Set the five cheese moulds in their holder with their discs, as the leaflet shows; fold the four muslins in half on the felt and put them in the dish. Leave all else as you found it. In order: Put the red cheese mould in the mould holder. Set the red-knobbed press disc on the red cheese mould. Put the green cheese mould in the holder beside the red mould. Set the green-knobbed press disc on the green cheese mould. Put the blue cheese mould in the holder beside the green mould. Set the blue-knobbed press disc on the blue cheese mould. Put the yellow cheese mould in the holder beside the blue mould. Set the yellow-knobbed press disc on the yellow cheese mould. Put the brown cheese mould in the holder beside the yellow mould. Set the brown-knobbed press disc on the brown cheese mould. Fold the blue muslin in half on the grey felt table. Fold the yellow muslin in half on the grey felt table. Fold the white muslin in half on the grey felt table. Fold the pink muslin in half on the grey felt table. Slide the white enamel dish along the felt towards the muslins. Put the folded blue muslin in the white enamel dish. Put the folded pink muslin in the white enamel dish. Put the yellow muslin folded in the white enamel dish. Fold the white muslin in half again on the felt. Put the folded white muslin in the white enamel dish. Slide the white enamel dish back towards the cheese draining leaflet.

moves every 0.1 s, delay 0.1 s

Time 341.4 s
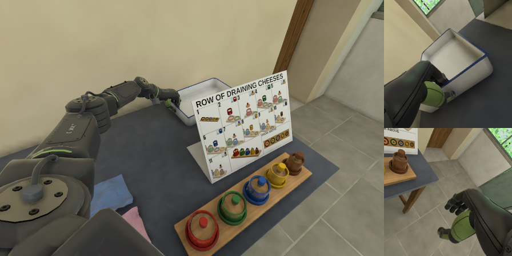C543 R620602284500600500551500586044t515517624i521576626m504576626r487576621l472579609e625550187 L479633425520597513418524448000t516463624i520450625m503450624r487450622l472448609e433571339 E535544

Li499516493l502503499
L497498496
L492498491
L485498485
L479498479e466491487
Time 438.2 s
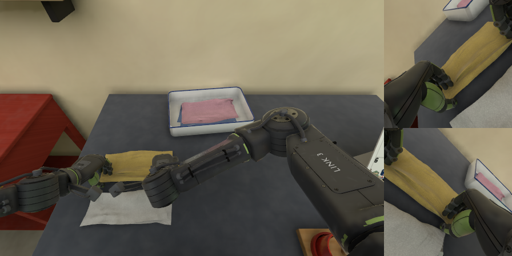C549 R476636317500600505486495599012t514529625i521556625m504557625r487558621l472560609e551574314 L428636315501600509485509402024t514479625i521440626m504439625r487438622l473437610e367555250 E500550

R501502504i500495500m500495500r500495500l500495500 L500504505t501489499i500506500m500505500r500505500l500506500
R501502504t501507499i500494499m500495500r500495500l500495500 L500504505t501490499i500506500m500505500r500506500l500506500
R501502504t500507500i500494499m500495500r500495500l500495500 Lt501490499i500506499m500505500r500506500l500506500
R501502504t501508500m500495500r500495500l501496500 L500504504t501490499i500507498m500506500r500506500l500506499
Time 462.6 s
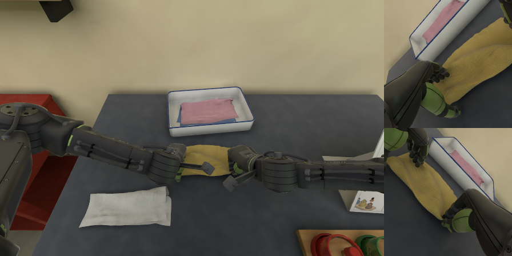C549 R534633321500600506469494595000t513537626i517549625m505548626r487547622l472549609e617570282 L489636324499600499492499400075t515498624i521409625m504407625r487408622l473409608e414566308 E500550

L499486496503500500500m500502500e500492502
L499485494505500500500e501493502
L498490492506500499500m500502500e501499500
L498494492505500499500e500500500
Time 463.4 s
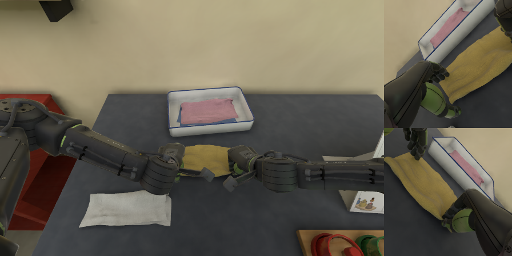C549 R534633321500600506469494595000t513537626i517549625m505548626r487547622l472549609e617570282 L488630321500600508492507401074t515498624i521408625m504408626r487408622l473409608e414564309 E500550

hold
hold
hold
L499500499
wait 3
Lt500488500i500514501m500512500r500511500l499515501
L500500498
Lt500489500i500512500m500512500r500511500l500513500
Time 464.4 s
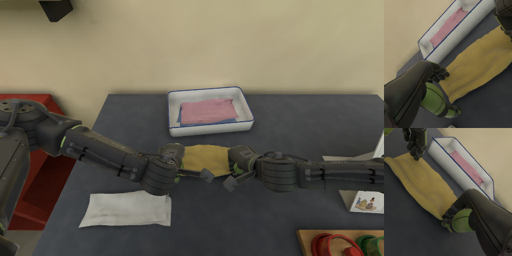C549 R534633321500600506469494595000t513537626i517549625m505548626r487547622l472549609e617570281 L488631321500600508492507401070t515496624i521411625m504411626r487411622l473412609e414564309 E500550

L499501498t500490500i500512500m499513500r500512500l500505500
Lt500490500i500506500r500511500l500505500
Lt500491500i500506500m500506500r500506500
Lt500499499i500503499m500502499r500503499
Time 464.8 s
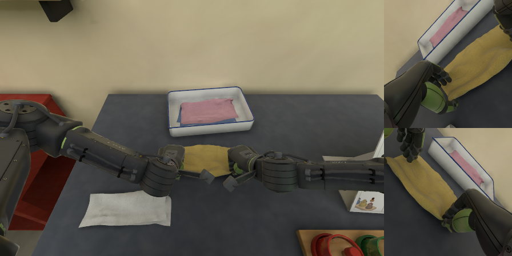C549 R534633321500600506469494595000t513537626i517549625m505548626r487547622l472549609e617570281 L488631321500600507492507401038t515481625i521428626m504428626r487427622l472426609e414565309 E500550

Lt500494499i500507499m500504499
Lt500498500i500502500m500502500
Lt501491498i500504499m500503499
L500498499t500501500i500497500m500499500
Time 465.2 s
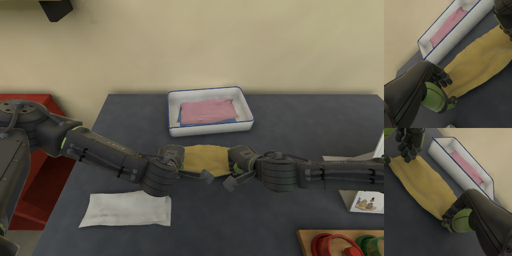C549 R534633321500600506469494595000t513537626i517549625m505548626r487547622l472549609e617570281 L488631321500600507492507401027t515475624i521433625m504432625r487430621l472428609e414565309 E500550

hold
Li500497501
Lt500502501
hold
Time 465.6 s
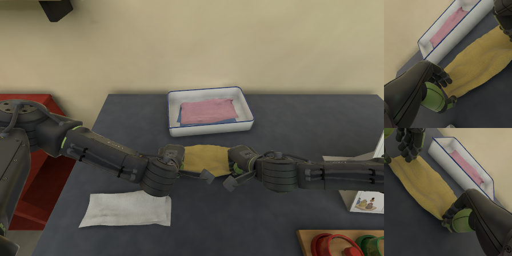C549 R534633321500600506469494595000t513537626i517549625m505548626r487547622l472549609e617570281 L488631321500600508492507401030t515476624i521431626m504431625r487430621l472428609e414565309 E500550

hold
L499501498
L499503497
L499505496
L499506497
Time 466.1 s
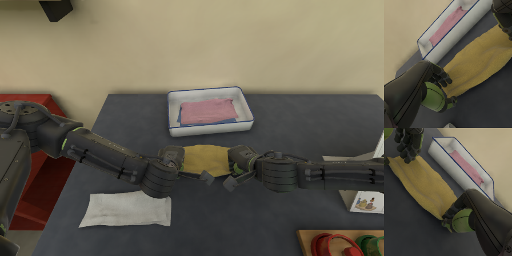C549 R534633321500600506469494595000t513537626i517549625m505548626r487547622l472549609e617570281 L488632320500600507492507401030t515476624i521431626m504431625r487430621l472428609e414565309 E500550

L499508498
L499508498
L499506499
L500504499
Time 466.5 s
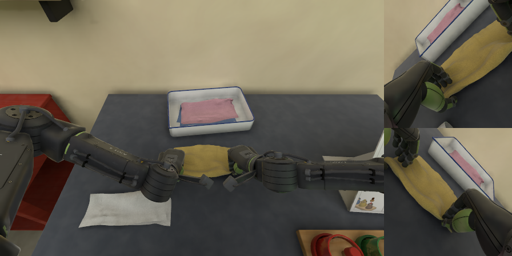C549 R534633321500600506469494595000t513537626i517549625m505548626r487547622l472549609e617570281 L488636319500600508492507401030t515476624i521431626m504431625r487430621l472428609e414568308 E500550

L500502499
hold
hold
L499502501t501495500i500506500m500504500r500504500l500505500
L499502502
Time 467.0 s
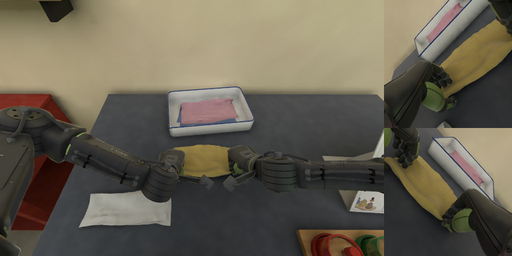C549 R534633321500600506469494595000t513537626i517549625m505548626r487547622l472549609e617570282 L488636320500600507492507401030t514476624i521431626m504431625r487430621l472428609e414568308 E500550

L499502503i500506500m500504500r500504500l500505500
L499502504t501493500i500504500m500504501r500504500l500504500
L499502504r500504500
L499502504t501492500m500503500
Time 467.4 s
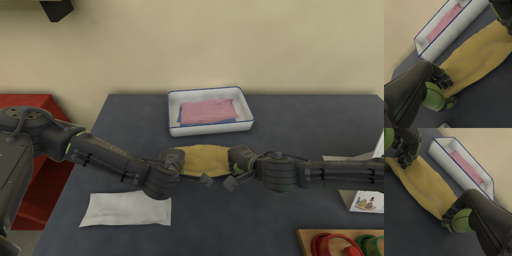C549 R534633321500600506469494595000t513537626i517549625m505548626r487547622l472549609e617570282 L488636321500600507492507401024t514475625i521437626m504436625r487435621l472434609e414568308 E500550

L499502505t501492498i500504499m500502499r500509500l500507500
Lt501493499i500500499r500501500l501500500
L499502503t501493499i500499500l501499500
hold
